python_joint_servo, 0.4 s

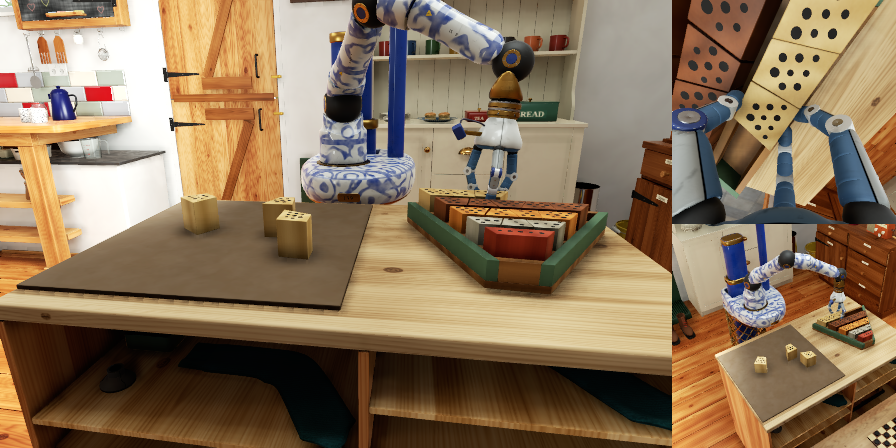R joints -19 46 42 86 -42 65 -102, 451 348 75, 10 -11 -99, -99 9 -11, 45, tips 0 -56 146, 15 10 147, -14 10 147. Torso joints 480. Base. Camera 1320 185 285, -94 -16 -30, -16 99 -2
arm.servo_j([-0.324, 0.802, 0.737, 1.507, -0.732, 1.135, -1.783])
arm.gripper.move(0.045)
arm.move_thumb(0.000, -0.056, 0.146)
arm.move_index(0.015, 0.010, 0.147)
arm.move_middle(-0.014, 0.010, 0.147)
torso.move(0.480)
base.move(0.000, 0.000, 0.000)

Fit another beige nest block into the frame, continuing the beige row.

arm.servo_j([-0.324, 0.802, 0.735, 1.510, -0.737, 1.130, -1.782])
arm.gripper.move(0.031)
arm.move_thumb(0.000, -0.046, 0.147)
arm.move_index(0.015, 0.002, 0.145)
arm.move_middle(-0.015, 0.002, 0.145)
